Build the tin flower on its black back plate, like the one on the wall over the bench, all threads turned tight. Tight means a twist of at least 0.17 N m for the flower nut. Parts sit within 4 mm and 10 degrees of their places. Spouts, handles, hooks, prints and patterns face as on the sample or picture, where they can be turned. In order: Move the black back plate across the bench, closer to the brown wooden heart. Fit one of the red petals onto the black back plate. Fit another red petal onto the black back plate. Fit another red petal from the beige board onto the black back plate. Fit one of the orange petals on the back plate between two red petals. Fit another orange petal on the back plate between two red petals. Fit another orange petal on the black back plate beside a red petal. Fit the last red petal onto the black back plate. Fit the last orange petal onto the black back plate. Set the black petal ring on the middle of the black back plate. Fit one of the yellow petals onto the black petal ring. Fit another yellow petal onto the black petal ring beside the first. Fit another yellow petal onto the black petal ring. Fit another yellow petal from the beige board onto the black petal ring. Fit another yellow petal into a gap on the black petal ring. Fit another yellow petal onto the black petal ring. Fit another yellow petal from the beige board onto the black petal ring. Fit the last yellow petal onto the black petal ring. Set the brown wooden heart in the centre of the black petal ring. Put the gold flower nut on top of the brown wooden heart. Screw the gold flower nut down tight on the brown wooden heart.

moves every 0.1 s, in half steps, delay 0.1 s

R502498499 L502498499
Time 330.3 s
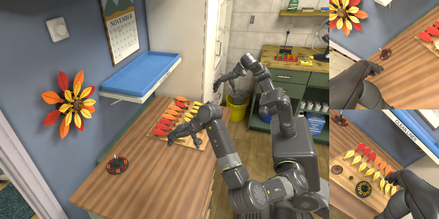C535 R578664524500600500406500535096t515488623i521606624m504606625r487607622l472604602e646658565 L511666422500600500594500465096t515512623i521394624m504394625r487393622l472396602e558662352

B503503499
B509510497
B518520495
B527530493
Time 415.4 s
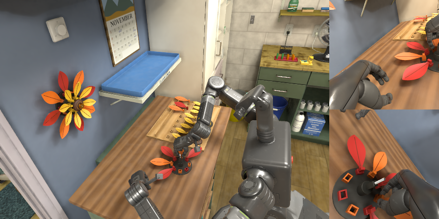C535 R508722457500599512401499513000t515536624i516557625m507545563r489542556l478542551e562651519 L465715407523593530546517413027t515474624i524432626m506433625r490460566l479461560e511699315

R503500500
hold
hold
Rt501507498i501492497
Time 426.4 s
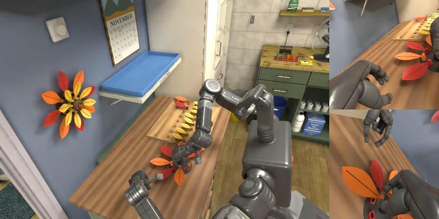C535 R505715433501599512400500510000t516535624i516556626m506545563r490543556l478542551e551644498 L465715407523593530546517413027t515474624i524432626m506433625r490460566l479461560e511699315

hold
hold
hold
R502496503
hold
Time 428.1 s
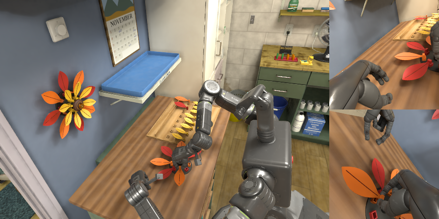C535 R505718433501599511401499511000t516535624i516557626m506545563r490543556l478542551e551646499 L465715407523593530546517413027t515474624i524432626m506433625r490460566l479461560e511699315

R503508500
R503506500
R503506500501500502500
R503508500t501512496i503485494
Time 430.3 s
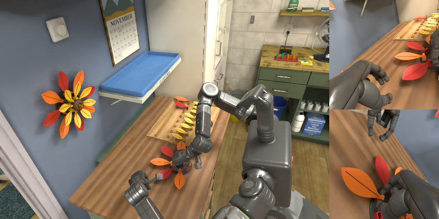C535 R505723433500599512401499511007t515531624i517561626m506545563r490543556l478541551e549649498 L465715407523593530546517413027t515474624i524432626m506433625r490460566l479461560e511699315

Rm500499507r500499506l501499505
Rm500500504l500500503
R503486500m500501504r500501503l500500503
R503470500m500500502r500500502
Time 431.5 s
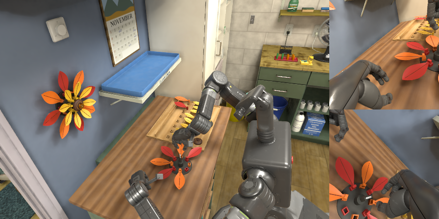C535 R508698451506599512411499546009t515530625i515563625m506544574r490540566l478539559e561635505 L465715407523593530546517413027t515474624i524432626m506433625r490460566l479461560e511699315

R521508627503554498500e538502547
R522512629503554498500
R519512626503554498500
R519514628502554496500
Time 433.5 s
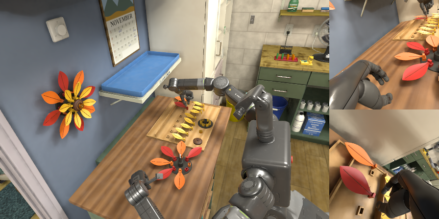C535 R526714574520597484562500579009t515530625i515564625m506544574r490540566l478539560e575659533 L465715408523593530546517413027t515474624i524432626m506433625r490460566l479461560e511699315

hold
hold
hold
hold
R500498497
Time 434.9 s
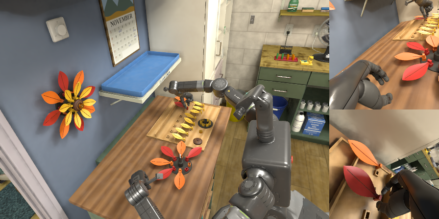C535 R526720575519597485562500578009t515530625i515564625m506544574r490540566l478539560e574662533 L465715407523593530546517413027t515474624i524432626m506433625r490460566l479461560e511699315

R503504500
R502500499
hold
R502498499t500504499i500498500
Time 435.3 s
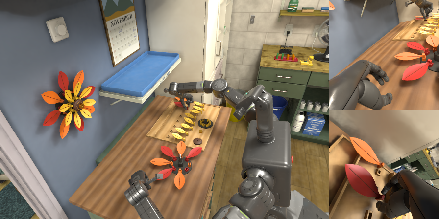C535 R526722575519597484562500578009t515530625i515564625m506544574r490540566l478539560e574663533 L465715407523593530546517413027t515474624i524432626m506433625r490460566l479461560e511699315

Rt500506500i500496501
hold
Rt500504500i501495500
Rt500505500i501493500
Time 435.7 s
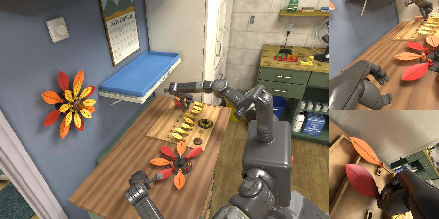C535 R526722575519597484562500578002t515535625i515560626m506544574r490540566l478539560e574663533 L465715407523593530546517413027t515474624i524432626m506433625r490460566l479461560e511699315

Rt500502499i501496499
Rt500507498i501492497m500500499r500500499l501500499
Rt501513495i502487494m500500497r500500497l501500497
Rt501516494i502485494
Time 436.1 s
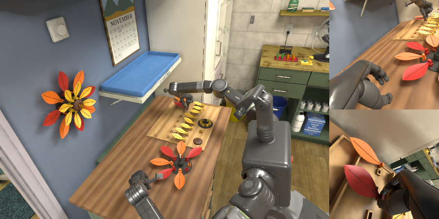C535 R526722575519597484562500578000t515535625i516558626m506544574r490540565l479539559e574663533 L465715407523593530546517413027t515474624i524432626m506433625r490460566l479461560e511699315

Rt502515495m500500497r500500497l501500497
Rm500500497r500500497
Rm500500497r500500497l500500498
Ri502486495m500500497r500500497l500500498
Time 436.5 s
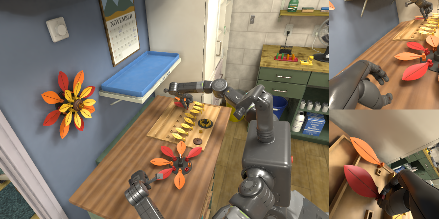C535 R526722575519597484562500578000t515536624i516557625m507544569r490540561l479539555e574663533 L465715407523593530546517413027t515474624i524432626m506433625r490460566l479461560e511699315

hold
R503488500m500500497r500501497l500501498
R503472500
R502456486500496500500m500500497l500501498
R500444463500488500500
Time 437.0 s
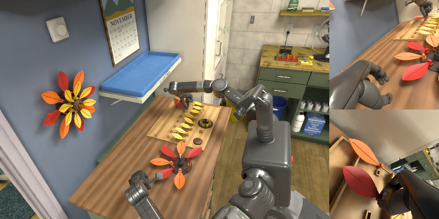C535 R526720576519597484562500578000t515536624i516557626m507544566r490540558l479540553e574662533 L465715407523593530546517413027t515474624i524432626m506433625r490460566l479461560e511699315

R497446440501472502500m500501498r500501499l500501499
R494456419501456502500e543452510
R494472409501448502500e539458506
R493480405500444503500m500500499r499502499l500501500e532464503
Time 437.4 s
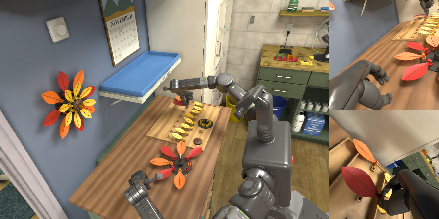C535 R525710564521597489546500589000t515536624i516558626m507545563r490541557l478541551e581653535 L465715407523593530546517413027t515474624i524432626m506433625r490460566l479461560e511699314

R494490402498442501500
R492484403500442503500
R495492404500442503500
R496492405498442501500
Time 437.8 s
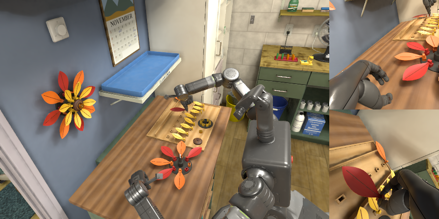C535 R523707545522597499507499600000t515536624i516558626m507545563r490543556l478542551e588647536 L465715407523593530546517413027t515474624i524432626m506433625r490460566l479461560e511699315

R495492404497442502500e510484497
R495492404497442502500e506484495
R496492405497442502500e502486493
R496492405498442501500e498490494
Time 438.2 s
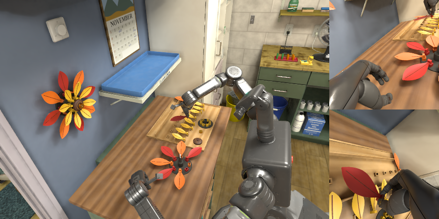C535 R522706525519598507466500594000t515536624i516558626m507545563r490543556l478542551e590644535 L465715407523593530546517413027t515474624i524432626m506433625r490460566l479461560e511699315

R495492406497444502500e494490492
R495492406497444502500
R497492407497444502500
R497492407497442502500
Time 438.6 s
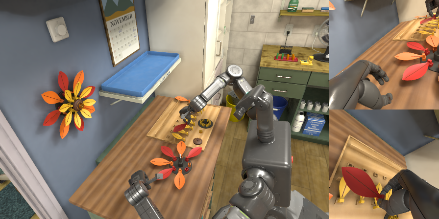C535 R520704506514598513430500572000t515536624i516558626m507545563r490543556l478542551e589642534 L465715407523593530546517413027t515474624i524432626m506433625r490460566l479461560e511699315

R496492408497442502500e487494490
R496492408497442502500e484494489
R496492408496442501500e482496489
R496492408496442501500e478500487
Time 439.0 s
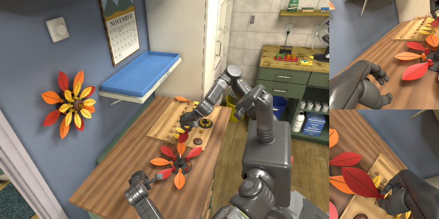C535 R519703486506598517407500537000t515536624i516558626m507545563r490543556l478542551e586640531 L465715407523593530546517413027t515474624i524432626m506433625r490460566l479461560e511699315

R496494408496442501500e475502486
R496494408496444501500
R496494408496444501500
R497500410494444499500
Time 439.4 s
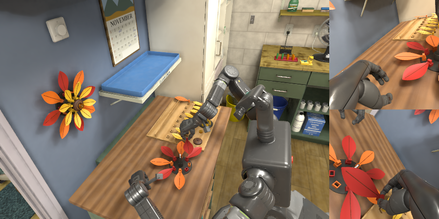C535 R517702466499599516400500496000t515536624i516558626m507545563r490543556l478542551e581640528 L465715407523593530546517413027t515474624i524432626m506433625r490460566l479461560e511699315

R494506409496442498500e459512478
R495514411497442500500
R496528418497448500500
R498546431496456498500
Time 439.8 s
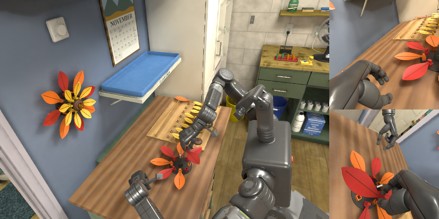C535 R516704447494599513410501456000t515536624i516558626m507545563r490543556l478542551e572642524 L465715407523593530546517413027t515474624i524432626m506433625r490460566l479461560e511699315

R498552454497470500500
R500548477497486500500t503514495
R502532493498496501500
hold
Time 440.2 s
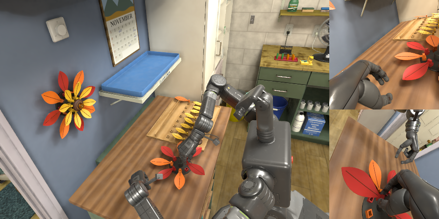C535 R515714436493599510423501437000t515536624i516558626m507545563r490543556l478542551e564650520 L465715407523593530546517413027t515474624i524432626m506433625r490460566l479461560e511699315

hold
R503498500
hold
hold
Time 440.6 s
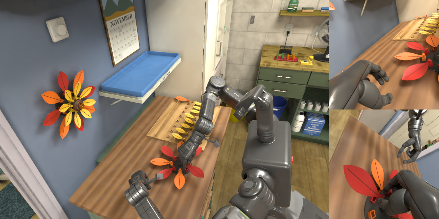C535 R515716436492599510423500436000t516537624i516558626m507545563r490543556l478542551e563651520 L465715407523593530546517413027t515474624i524432626m506433625r490460566l479461560e511699315

hold
hold
R502498503
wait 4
R501502502498498501500e501500502
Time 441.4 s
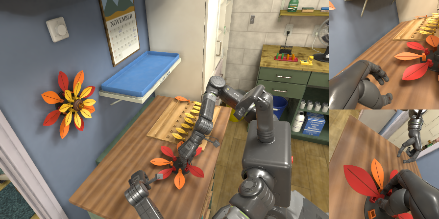C535 R515716436492599510423500436000t516537624i516558626m507545563r490543556l478542551e563651520 L465715407523593530546517413027t515474624i524432626m506433625r490460566l479461560e511699315

R501506502497496502500e501504502
R501508502497496502500
R500506500
R503506500
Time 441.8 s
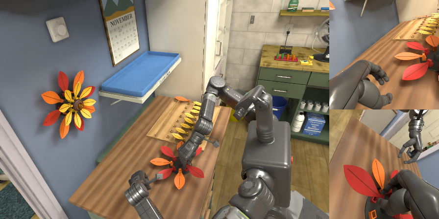C535 R515717436491599508424498435000t516537624i516558626m507545563r490543556l478542551e564652521 L465715407523593530546517413027t515474624i524432626m506433625r490460566l479461560e511700315

R503508500
R503508500
R501506502
R501506502
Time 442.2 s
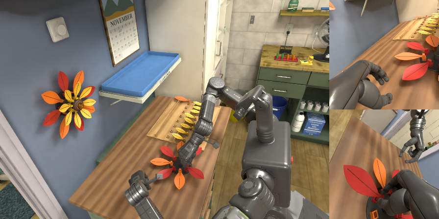C535 R515719436491599508424498435000t516537624i516558626m507545563r490543556l478542551e563653521 L465715407523593530546517413027t515474624i524432626m506433625r490460566l479461560e511700315

R503508500
R503508500
R503508500t501514495
R503508500
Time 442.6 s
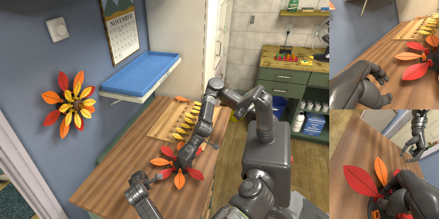C535 R514721436491599508424498435000t516537624i516558626m507545563r490543556l478542551e563655521 L465715407523593530546517413027t515474624i524432626m506433625r490460566l479461560e511700315

R503508500
R503506500
hold
hold
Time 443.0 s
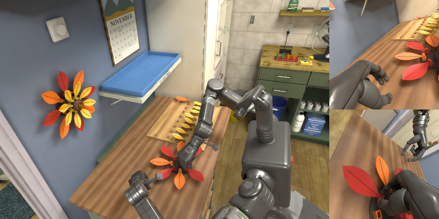C535 R514723436491599508424498435000t516537624i516558626m507545563r490543556l478542551e562656521 L465715407523593530546517413027t515474624i524432626m506433625r490460566l479461560e511700315

hold
Rt500507498i501493498
Rt500499500i500499500
Ri500501500
Rt500499500i500501500
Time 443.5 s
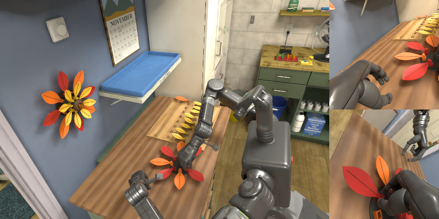C535 R515723436491599508424498435001t515536624i516559626m507545563r490543556l478542551e562656521 L465715407523593530546517413027t515474624i524432626m506433625r490460566l479461560e511700315

Rt500498500i500502500
Rt500498500i499503500
Rt500497500i499503500
Rm500499504r500499504l501498502
Rt500498500i500501499l500499503
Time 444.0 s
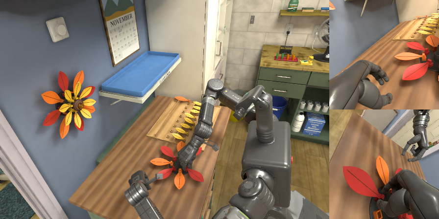C535 R515723436491599508424498435006t515533624i515562626m507545563r490543556l478542551e562656521 L465715407523593530546517413027t515474624i524432626m506433625r490460566l479461560e511700315

Rm500499508r500497504l501498505
Rm500500505r500499505l500499504
Rm499501504r500499505
Rm499500502r500501503l500500502
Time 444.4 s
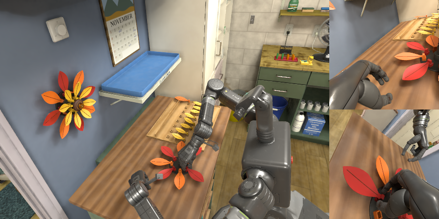C535 R515723436491599508424498435007t515531624i515563625m507544570r490540562l478540556e562656521 L465715407523593530546517413027t515474624i524432626m506433625r490460566l479461560e511700315

Rm500500502r500500502
R504488502m500500502r500500502l501500502
R504472502m500500502
R505458516500504503500t500499500m500500502
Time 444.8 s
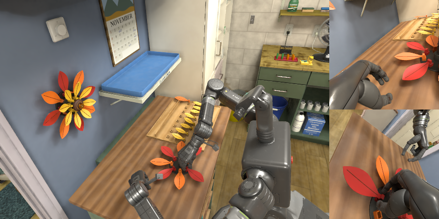C535 R515722436491599508424498435007t515531624i515563625m506544572r490540565l478540558e562656521 L465715407523593530546517413027t515474624i524432626m506433625r490460566l479461560e511700315

R510450540501512502500l500499501
R519454568500526500500e558470534
R523466593500542500500e568474541
R526480608501554502500
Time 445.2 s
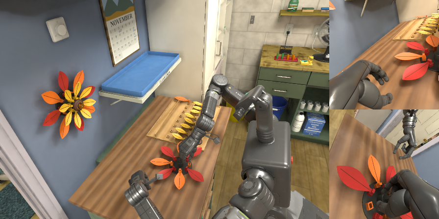C535 R516713444491599509419498442008t515530624i515563625m506544574r490540566l478539560e570650526 L465715407523592530546517413027t515474624i524432626m506433625r490460566l479461560e511699315

R527488612503556500500
R527494615503558500500
R527498615502558499500e570502533
R527498615503558500500
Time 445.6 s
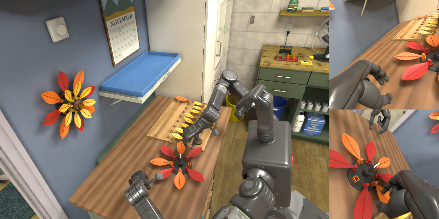C535 R521711467494599512403497478008t515530624i515563625m506544574r490540566l478539560e585650536 L465715407523593530546517413027t515474624i524432626m506433625r490460566l479461560e511699315

R527498615504558499500
R524498615503558498500
R522500616502558499500e553514518
R519500616502558499500e547510512
